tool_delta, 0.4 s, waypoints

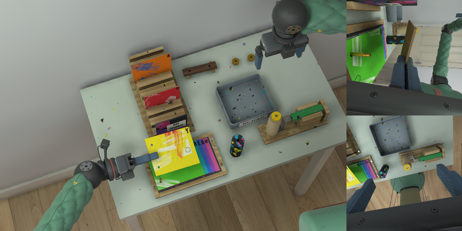R 245 1347 772, 0 100 0, 95 0 30, 110. L -116 1595 578, 94 13 33, 20 -96 -17, 2. Base. Camera 1708, -3 91 41, 100 4 0

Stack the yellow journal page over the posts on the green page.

R500501500500500500500 L474470500514498476498 B500501500
